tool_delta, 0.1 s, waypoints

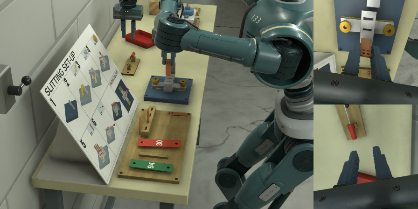R -103 784 1829, -1 100 0, -99 -1 16, 25. L 51 763 1553, 0 100 0, 96 0 -29, 18. Base. Camera 891, 1 52 86, 100 -1 0

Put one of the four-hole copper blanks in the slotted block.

R501500500500501500500 L514501508500501484496 B500500500
